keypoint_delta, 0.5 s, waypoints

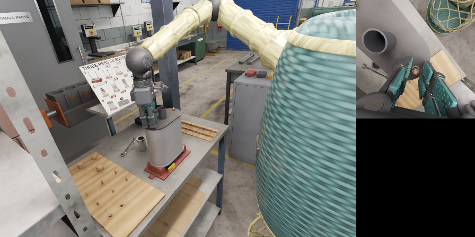R -137 363 634, 1 100 0, -6 0 -100, 24. Base. Camera 627, -4 49 87, 100 7 0

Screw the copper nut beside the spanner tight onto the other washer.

R500501500469500490531500510 B500500500
